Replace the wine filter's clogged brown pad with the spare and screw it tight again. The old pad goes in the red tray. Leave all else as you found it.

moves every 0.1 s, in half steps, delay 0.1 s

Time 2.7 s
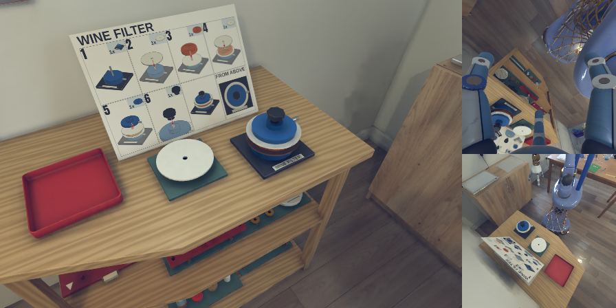C544 R613573324500600500437500422142t500418647i571541647m429541647e620496245

hold
B502500499
B509501496
B518502491
B526502487
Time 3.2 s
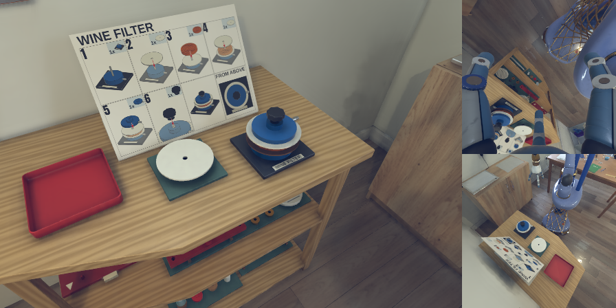C544 R611573326500600500436500423142t500418647i571541647m429541647e617496246

B533502484
B539503481
B544504478
B547504477
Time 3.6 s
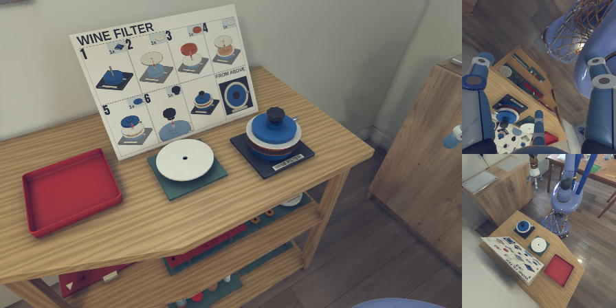C544 R603573333500600500432500426142t500418647i571541647m429541647e608496252

B549503476
B548503476
B545503478
B542503480
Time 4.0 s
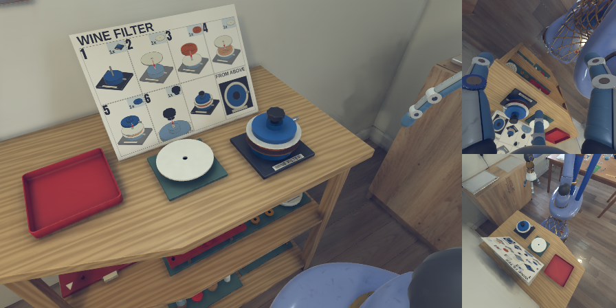C544 R592573345500600500427500431142t500418647i571541647m429541647e591496264

B537503482
B530503485
B522502489
B513501494
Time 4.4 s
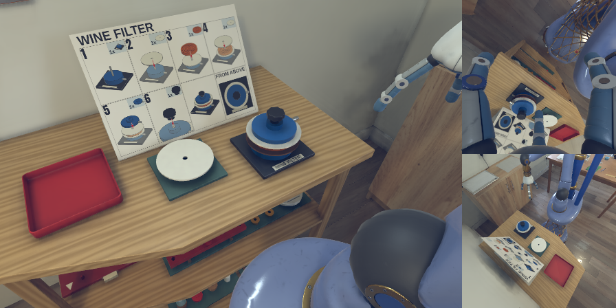C544 R584573354500600500424500435142t500418647i571541647m429541647e577496274

hold
hold
hold
hold
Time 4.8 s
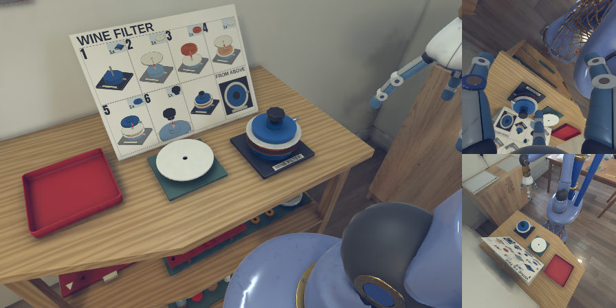C544 R584573355500600500424500436142t500418647i571541647m429541647e576496275

R487500511500536500500t500504500i497498500m503498500
R471502520500572500500t500509500i492495500m508495500
R460502527500592500500t500512500i490494500m510494500
R461502529502600499500t500510500i491495500m509495500
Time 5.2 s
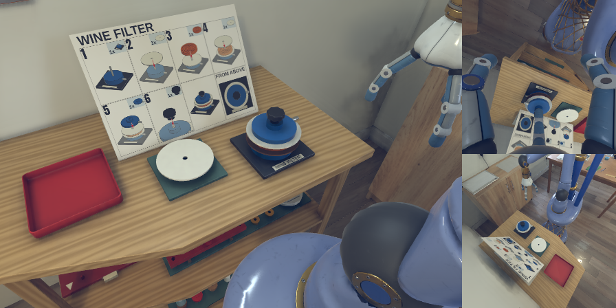C544 R580573358500600499406500466134t500425647i565537647m435537647e571494278

R461502529503602501500t500507500i491495500m509495500
R460504527501604502500t500505500i491495500m509495500
R460504527501602502500t500505500i491495500m509495500
R459502530501604502500t500506500i491495500m509495500
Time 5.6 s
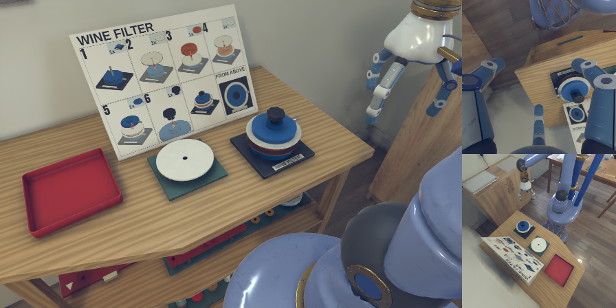C544 R570574365500600500414500551107t500436647i552530647m448530647e557489287

R461502529501604502500t500507500i491495500m509495500
R461502529501604502500t500508500i491495500m509495500
R460502527501602502500t500508500i490494500m510494500
R458502528501602502500t500508500i490494500m510494500
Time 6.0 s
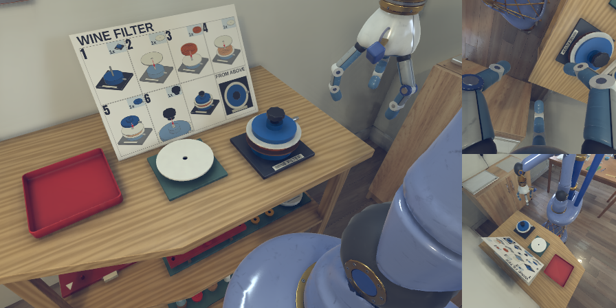C544 R561574371500600500475500597085t500445647i541524647m459524647e551489294

R461504529500604500500t500508500i495497500m505497500
R461504529500604500500t500508500i495497500m505497500
R460502527501604502500t500511500
R458502528503602501500t500503500i494497499m506497499
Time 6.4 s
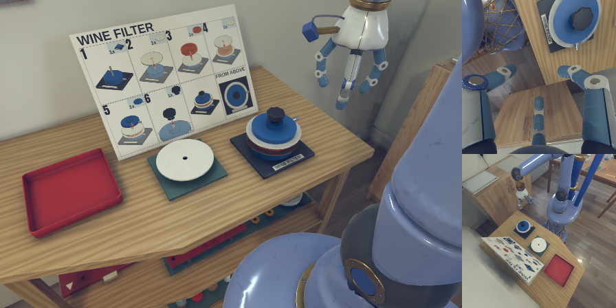C544 R554575377501600499542500591069t500454647i535520647m465520647e547489299

R460502527501600502500t500511497i484491495m516491495
R462502527501600502500t500504500i499500500m500500499
R473502521500596500500t500503500i504502501m496502501
R480502515502594499500
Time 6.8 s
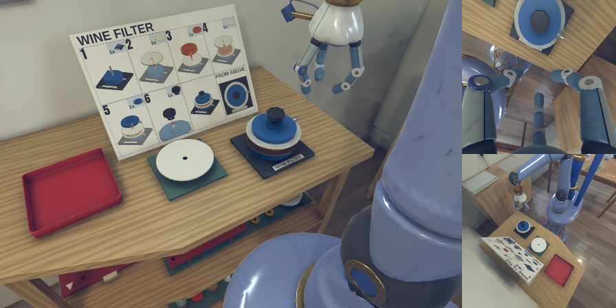C544 R546576383500600499593500537051t500463646i527516646m473516645e543489304

R485502511503596501500
R487502511501598502500
R485504511500594500500
R479506513500588500500
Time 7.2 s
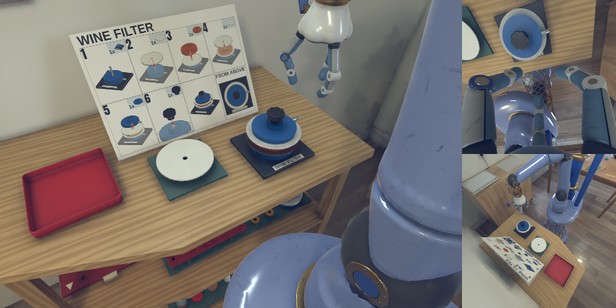C544 R542576386500600500591500458059t500462646i533519647m468519647e540490308

R469512520500588500500
R459522530500594500500e458512532
R454532533500598500500
R457538530501600502500
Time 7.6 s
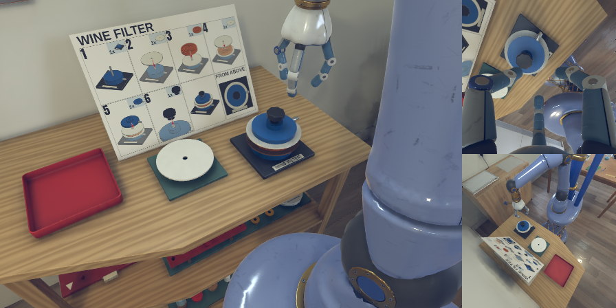C544 R533581391500600499542499409059t500462646i533519647m467519647e532493314

R469538522501586502500e446520528
R479534513500568500500e408532521
R484520509500544500500e409534512
R491504505502518499500e453518502
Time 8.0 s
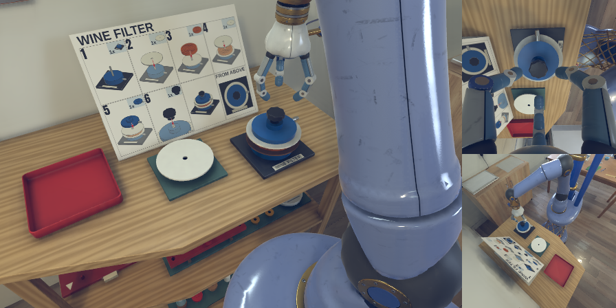C544 R528588395500600499494499400059t500462646i533519647m467519647e520497319

R503500501
hold
hold
R499510498
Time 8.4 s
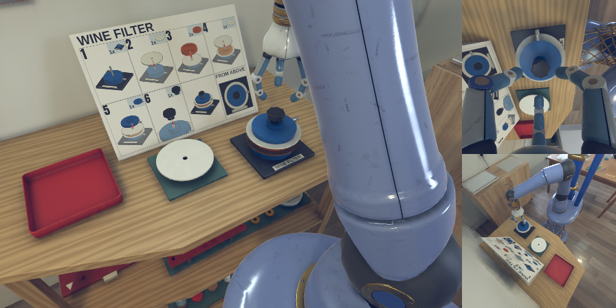C544 R528588395500600500490500401059t500462646i533519647m467519647e514499319

R501526496e480512504
R501540496e466520511
R499546498e463524516
R502546499e472522517
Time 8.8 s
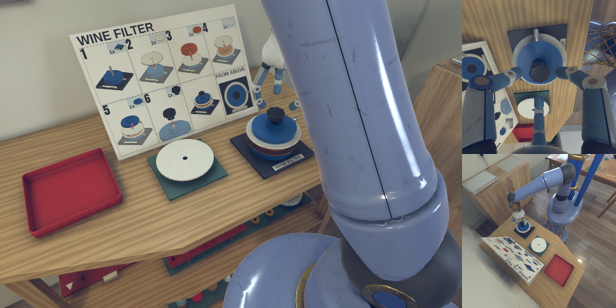C544 R528596395500600500490500401059t500462646i533519647m467519647e508503322

R501540502i499500500m501500500e484516516
R500528500t500506500i494497500m506497500e493510511
R500514500t500512500i490494500m510494500
R499504498t500512500i489494500m510494500
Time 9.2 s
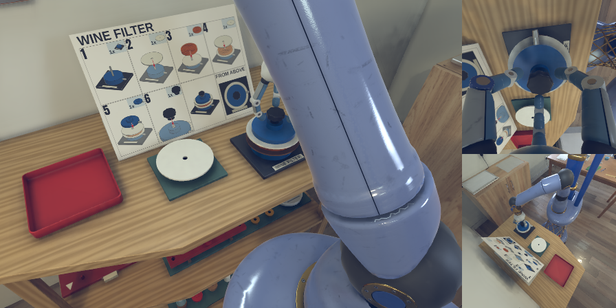C544 R528602395500600500490500401053t500466647i530517647m470517647e506506324

Rt500511500i490494500m510494500
R500500500t500503499i494497498m506496498
Rt500509496i487492493m514492493
Rt500515492i479488488m521488488
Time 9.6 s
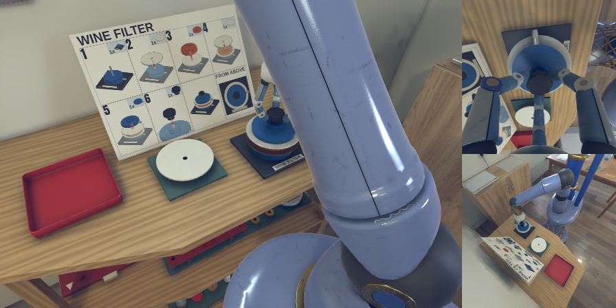C544 R528602395500600500490500401037t500475646i523513647m477513647e506506324

Rm521488489
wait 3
R501498502
hold
hold
R501496502500472500500
R501496502500440500500
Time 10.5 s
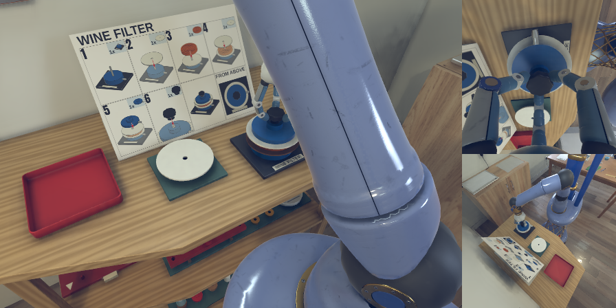C544 R528602395500600500492500400035t500476646i522513646m477513646e507505324

R501496502503416501500
R501496502503402501500m522490489
R501496502500394500500
R501496502502394499500
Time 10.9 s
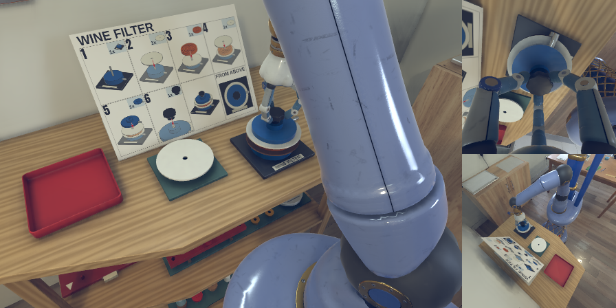C544 R528602395500600500555500416035t500476645i522513646m476512646e514502324

R501496502503394501500
R503496501502394499500
R503496501500394500500
R503496501500394500500
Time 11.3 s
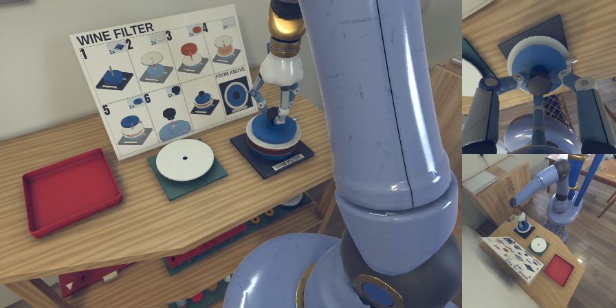C544 R528602395500600500596500471035t500475646i521513646m476512646e519500324

R503496503503394501500
R501494504503394501500
R501494504500394500500i482489491m523492489
R501496504500394500500
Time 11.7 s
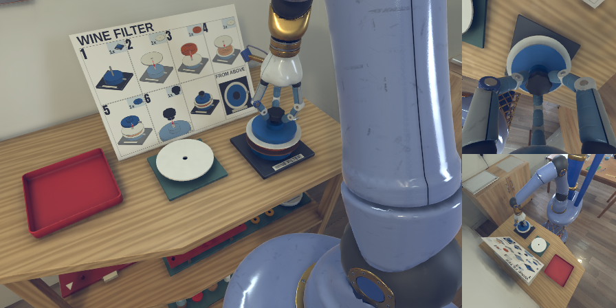C544 R528602395500600500582500557035t500474646i521512646m476511646e525498325

R503494503502394499500
R503494503503394501500
R501494504500392500500
R501494504500394500500
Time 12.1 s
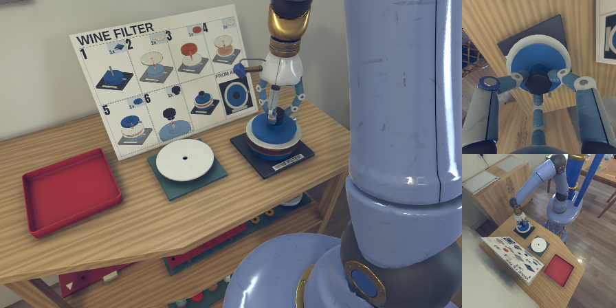C544 R528602394500600500516500599035t500474646i522511646m477511646e530497325

R501494504502394499500
R501494504503394501500
R501494504500394500500
R501494504500394500500
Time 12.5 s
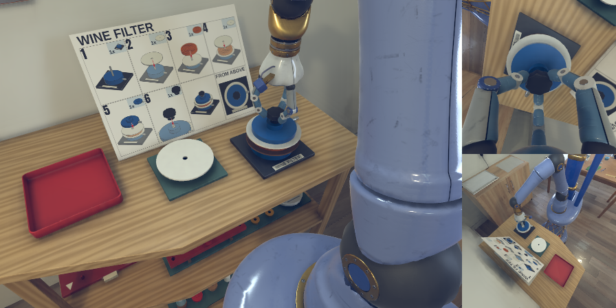C544 R528602394500600500441500581035t500474646i523511646m478512646e533497325

R501494504502394499500i479491489m519491490
R501494504502394499500
R501494504502394499500
R501494504500394500500
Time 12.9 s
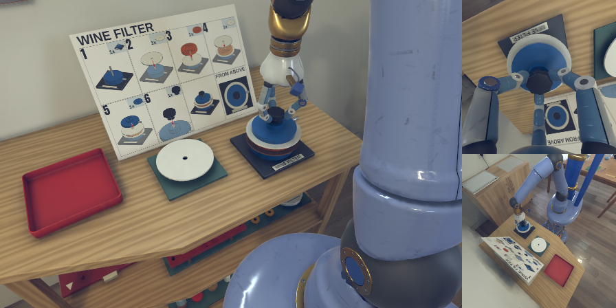C544 R528602395500600500401500514035t500475646i524511646m479513646e536496326

R501494504500394500500
R501494502502394499500
R501494502502394499500t500514494i477490488m518489490
R501494502502394499500
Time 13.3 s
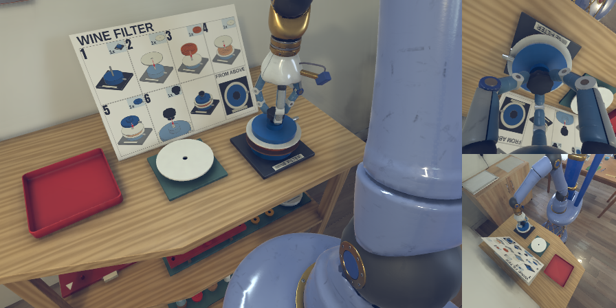C544 R528602395500600500415500447035t500475645i524512646m479513646e539496326

R501494502500394500500
R501494502500396500500
R501494502500412500500i479488489m521489489
R501494502502430499500t500511495i482489491m519491491
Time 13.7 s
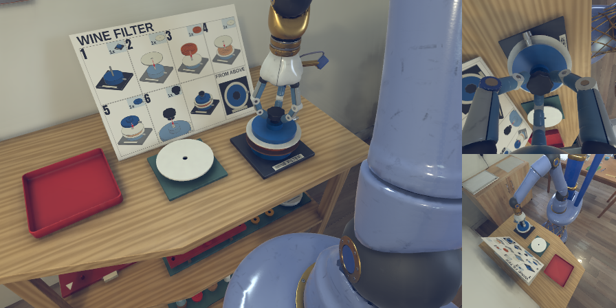C544 R528602395500600499486499401035t500476645i522514646m477513646e542496327

R501494502503456501500t500505498i493495497m508496497e521500502
R501494502501482502500t500499500i501500500m500500501
R501494502500496500500t500499500m499500500
Rt500498500i502500500m499500499
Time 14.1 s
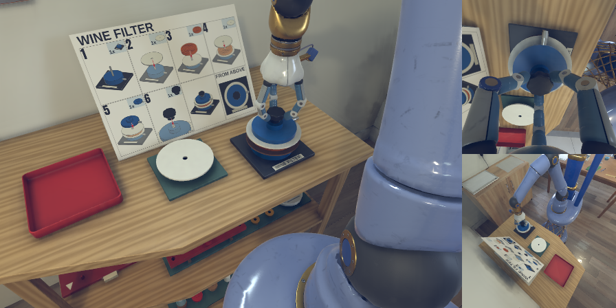C544 R528602395500600500513500401038t500475645i523515647m475514647e545496327

R502498499500500500500t500497500i502501500m499500499
Rt500496500i503502499m497502499
Ri503502500
R500500500500502500500t500498500i502501500
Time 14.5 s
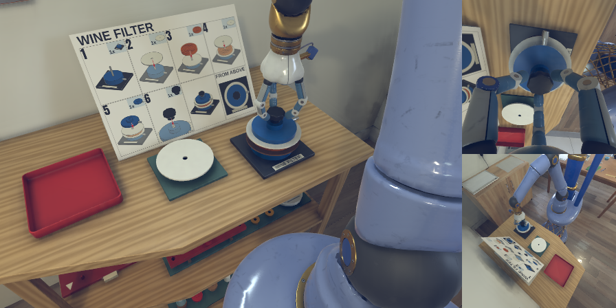C544 R528602395500600500514500401043t500472645i525516646m473515646e545496327

R500500500500524500500t500497500m499501500
R500500500500552500500t500497501i501500500
R500500500500578500500
R500500500500596500500m500500501
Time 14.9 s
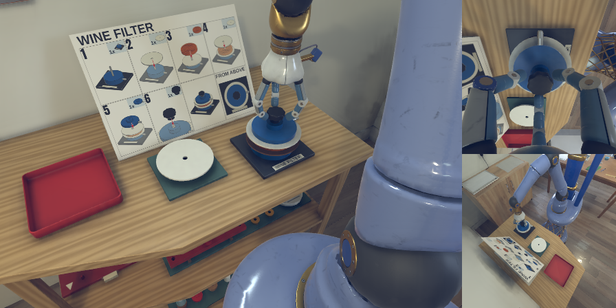C544 R528602395500600500487500401048t500468646i527517646m472516646e544496327

R500500500498602501500t500499500i501500500
R500500500498604501500
R500500500500606500500
R500498500500606500500
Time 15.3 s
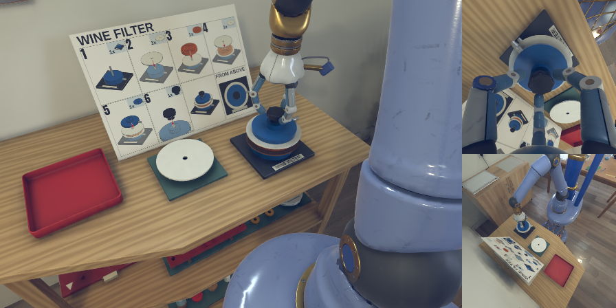C544 R528602395500600500421500439050t500467646i528517646m472516647e541496327

R500498500500606500500
R500500500500606500500
R497500499500606500500
R500500500500604500500
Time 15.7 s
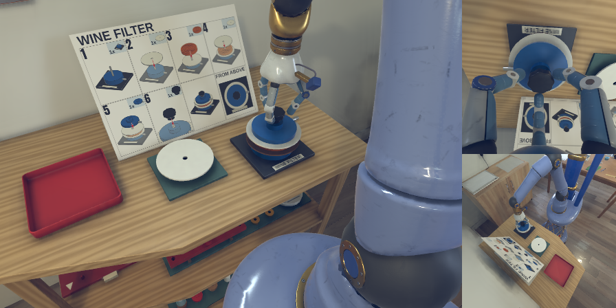C544 R528602395500600500400500504050t500467646i528517646m472516647e539496326

R500500500500606500500
R500500500501606502500
R500500500501606502500
R500498500498606501500
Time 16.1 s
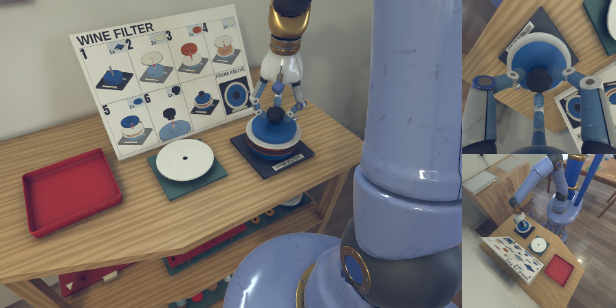C544 R528602395500600500433500574050t500467646i528517646m472516647e536496325

R500500500498606501500
R500500500500606500500
R500500500500604500500
R500500500500604500500
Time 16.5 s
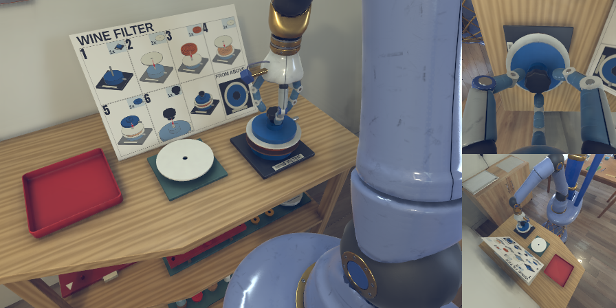C544 R528602395500600500517500599050t500467646i528517646m472516647e532497325

R500500500500606500500
R500498500500606500500
R500500500500604500500
R500500500500606500500
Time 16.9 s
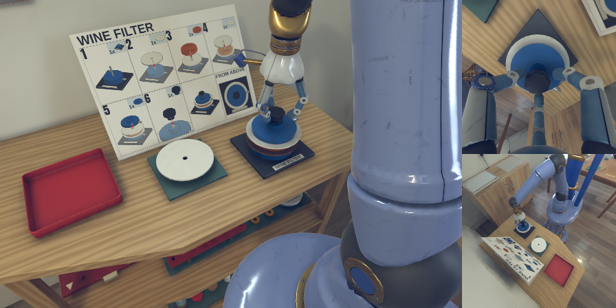C544 R528601395500600500583500556050t500467646i528517646m472516647e528497325

R500500500500606500500
R500500500500606500500
R499500498500604500500
R499500498500606500500
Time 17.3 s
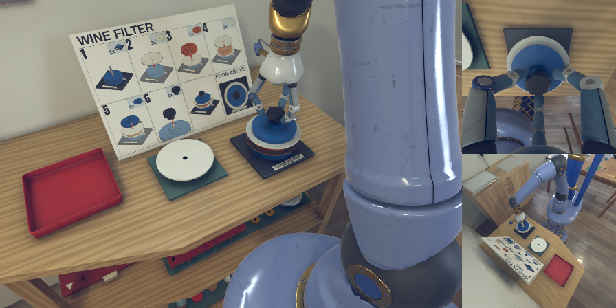C544 R528602395500600500598500480050t500467646i528517646m472516647e524498324

R500500500500606500500
R500500500500606500500
R500500500500604500500
R500500500500604500500t500501500i499499500m502499499
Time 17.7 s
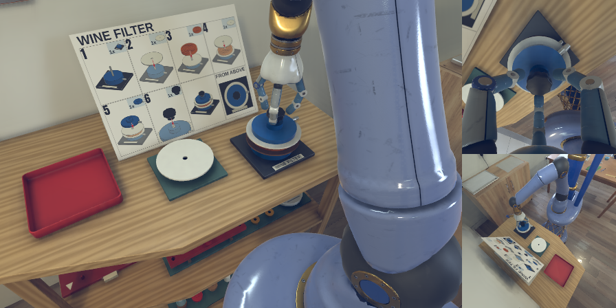C544 R528602395500600500554500416050t500467646i528517646m472516647e519499324

R500500500498594501500t500506500i494497500m507496499
R500500500498576501500t500511500i490494500m510494500e465514501
R500500500500546500500t500508500i493496500m506497500
Rt500500499i497498498m504497498
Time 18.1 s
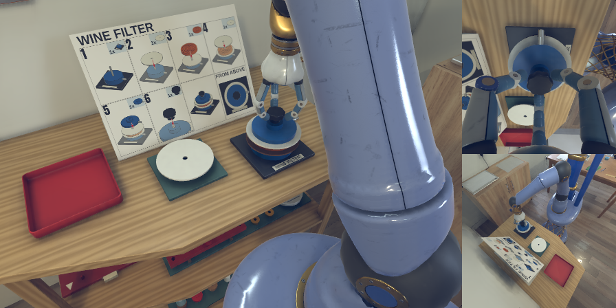C544 R528601395499600500497500400040t500473646i524514647m476515647e514501324

Rt500504497i489495494m511492494
Rt500512494i481491490m518488490
Rt500513494i481490490m519487489
R499500503500476500500t500511495m519488490
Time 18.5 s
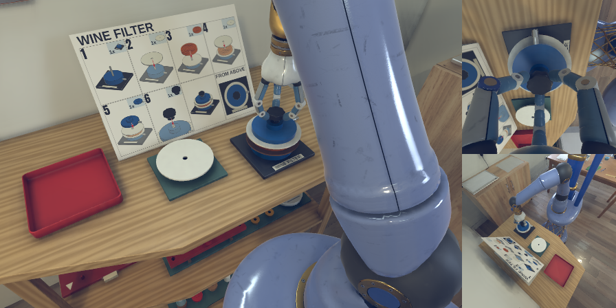C544 R528602395500600500490500401035t500476645i523512645m478514646e513502324

R499498503500448500500
R501498502500422500500
R501498502502402499500
R501498502502394499500
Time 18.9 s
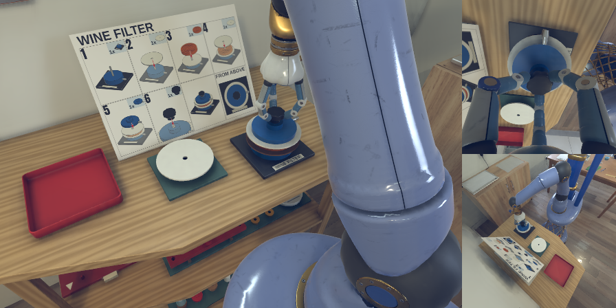C544 R528602395500600499533500406035t500476645i522512645m477514646e517500324

R501498502502394499500
R501498502502392499500
R501498502500392500500
R501496502500394500500i483491492m521491490
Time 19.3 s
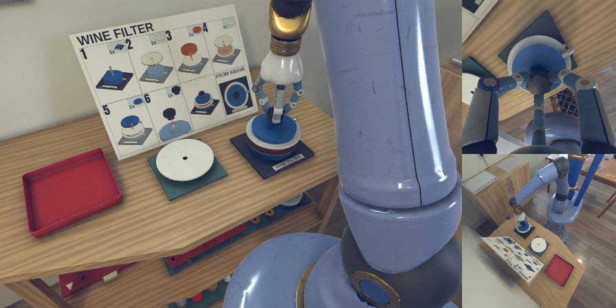C544 R528602395500600500591500458035t500475645i522512645m477513646e523498324

R501496502503394501500
R501498502503394501500
R501496504502392499500
R501496504502392499500
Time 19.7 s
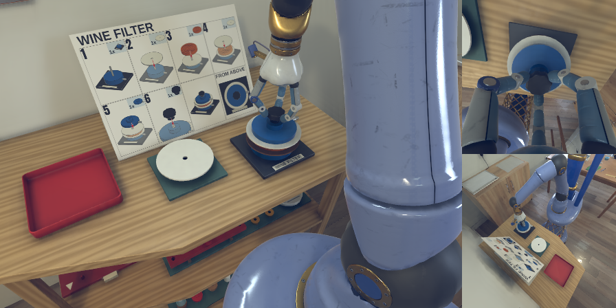C544 R528602395500600500594500535035t500475645i522512645m477513646e528497325

R503496503500392500500
R501496504500394500500i484491492m521493490
R501496504502394499500
R503496503503392501500
